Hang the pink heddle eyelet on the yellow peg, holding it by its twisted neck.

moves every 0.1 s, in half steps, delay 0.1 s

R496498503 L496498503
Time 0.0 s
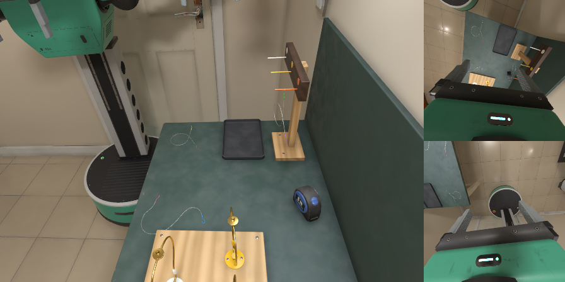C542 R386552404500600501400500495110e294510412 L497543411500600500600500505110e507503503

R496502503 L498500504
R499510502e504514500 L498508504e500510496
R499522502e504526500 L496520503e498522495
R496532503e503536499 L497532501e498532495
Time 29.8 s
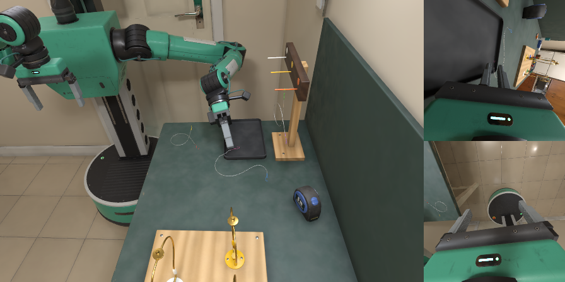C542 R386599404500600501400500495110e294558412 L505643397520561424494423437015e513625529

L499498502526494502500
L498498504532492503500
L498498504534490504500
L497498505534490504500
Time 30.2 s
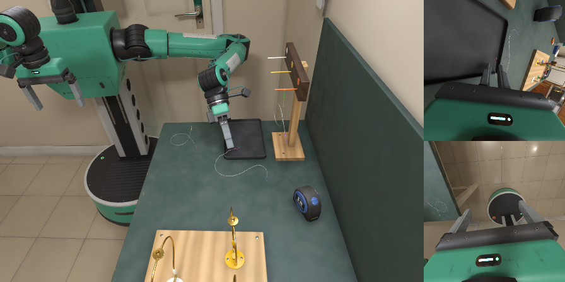C542 R386600404500600501400500495110e294558412 L505643397522578442500440420015e518610518

L497496505535490502500
L500496504537490503500
L498496504536490504500
L498498504534490504500
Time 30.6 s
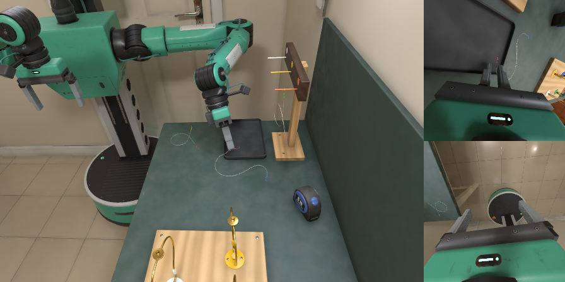C542 R386600404500600501400500495110e294558412 L505642397523591466508464407015e519591505

L500498504534490504500
L500498504534490504500
L498496504534490504500
L498496504534490504500e475450429
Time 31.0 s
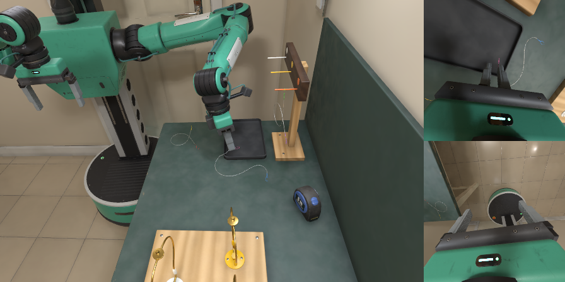C542 R386599404500600501400500495110e294558412 L505643398522597490515486402015e516578495

L498496504535490502500
L498498504535490502500
L498496504534490504500
L498496504534490504500
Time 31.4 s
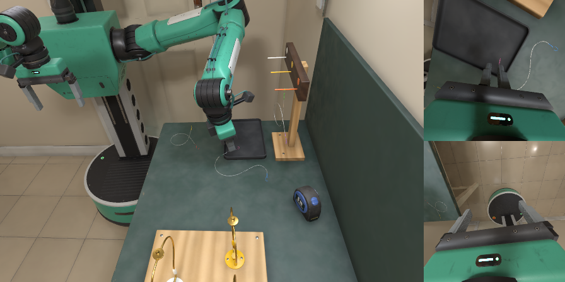C542 R386600404500600501400500495110e294557412 L505642398518596521524516404015e508567477

L498496504528492503500
L499498502519494503500e475488456
L500498504511496501500
L498496504506498501500e486490479
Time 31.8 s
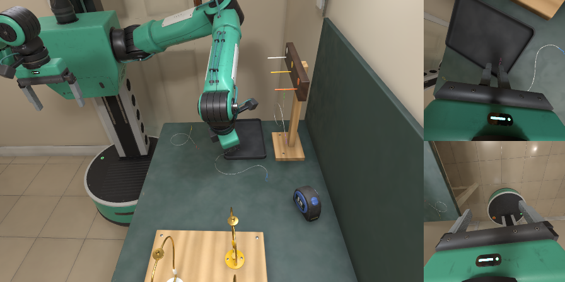C542 R386600404500600501400500495110e294557412 L505643398515592536528531409015e504564468

Le489490486
hold
hold
hold
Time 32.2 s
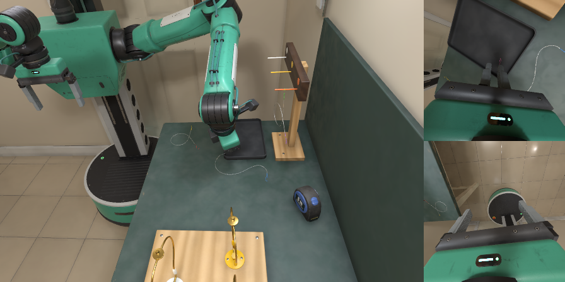C542 R386599404500600501400500495110e294557412 L505642398514591538528533410015e502562466

hold
hold
hold
hold
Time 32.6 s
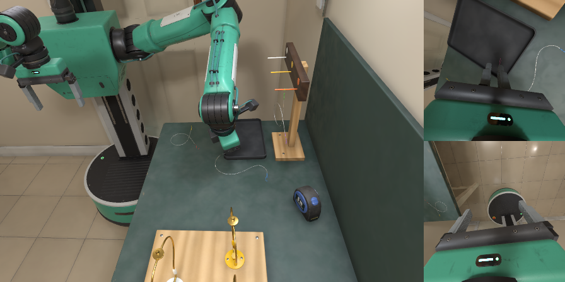C542 R386599404500600501400500495110e294557412 L505642398514591538528533410015e502562466

hold
hold
L498490499
L497486496
L497490492
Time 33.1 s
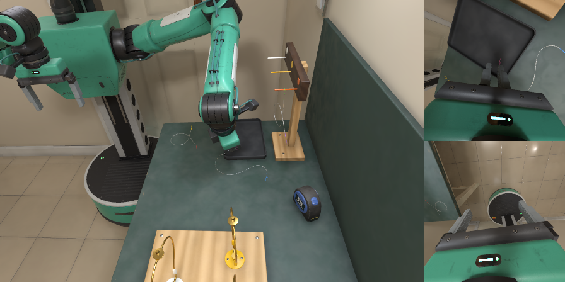C542 R386599404500600501400500495110e294557412 L505641398514591538528533410015e502562466

L500496491
L503498490
L502498492
hold
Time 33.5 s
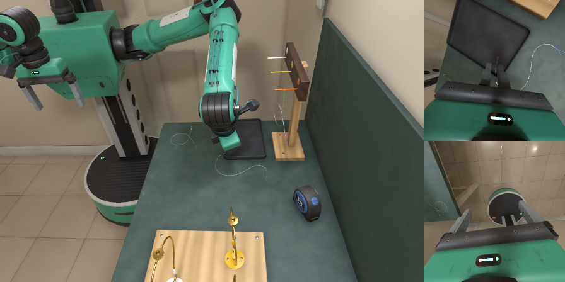C542 R386600404500600501400500495110e294557412 L505641396514591538528533410015e501562464

hold
hold
hold
hold
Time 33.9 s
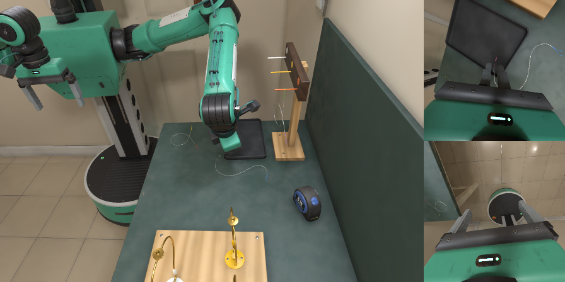C542 R386599404500600501400500495110e294557412 L505641395514591538528533410015e501562464

L497498501493502492500
L496500503487506485500
L497500505482508482500
L499500506479508479500
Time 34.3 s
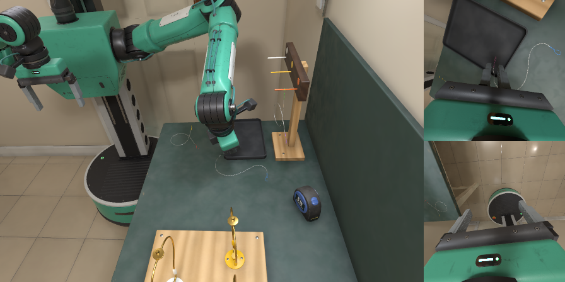C542 R386599404500600501400500495110e294557412 L505642395522592532527525407015e502560468

L498502504478508478500
L496502503478508478500
L498502504478508478500
L500502504478508478500
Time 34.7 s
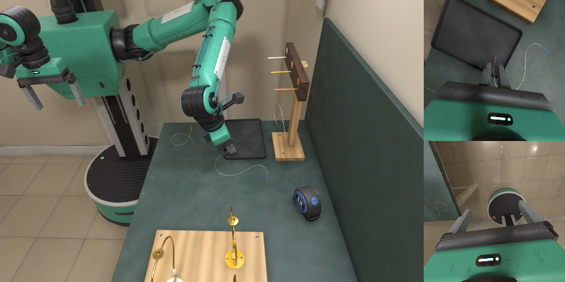C542 R386599404500600501400500495110e294557412 L505642396537591516525507403015e504559472

L501504503478508478500
L501506503478506480500
L499504502483506485500
L500502500488504488500
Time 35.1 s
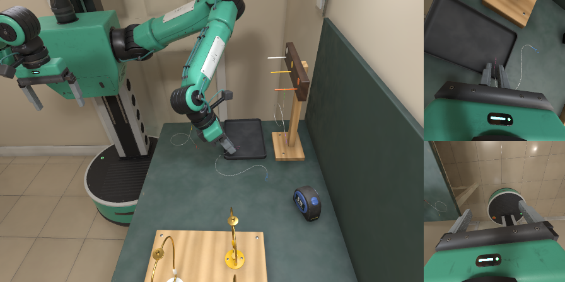C542 R386599404500600501400500495110e294557412 L505644396553585499519487403015e506559477

L500502500493502492500
L499504502
L501502503
hold
